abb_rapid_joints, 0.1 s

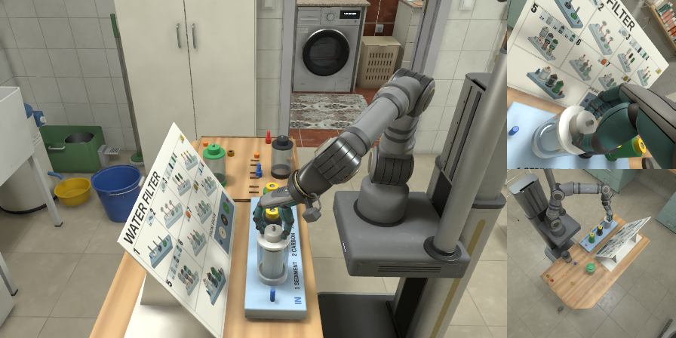R joints -80 16 -28 86 -29 75 86, 381 307 162, -1 0 -100, 89 -45 -1, 30, tips 13 17 104, 19 61 105, 5 60 105. Torso joints 458. Base. Camera 408 883 684, 2 -84 -55, -100 -2 0
MoveAbsJ [-79.6,15.7,-27.8,86.2,-29.4,75.1,86.5], vmax, fine, tool0;
g_MoveTo 30.3;
Set_thumb [13.0,17.4,104.5];
Set_index [19.4,60.5,105.1];
Set_middle [4.6,60.1,104.8];
Set_torso [458.0];
Set_base [0.0,0.0,0.0];

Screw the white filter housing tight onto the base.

MoveAbsJ [-77.3,30.4,-31.5,67.9,-20.2,95.5,104.8], vmax, fine, tool0;
g_MoveTo 16.9;
Set_thumb [13.0,18.4,104.5];
Set_index [19.4,61.5,105.1];
Set_middle [5.6,61.1,104.8];
